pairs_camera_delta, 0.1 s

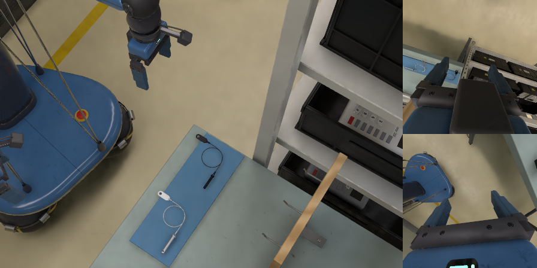R -414 96 1342, 21 39 90, 48 76 -44, 94. L -111 -154 1446, 5 52 85, 46 -77 44, 94. Base. Camera 1410, 0 -38 -92

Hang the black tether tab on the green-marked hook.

R: position x=+0 y=+0 z=+0 | L: position x=+0 y=+0 z=+0 | base forward=+31 left=-13 turn_left=+0.0
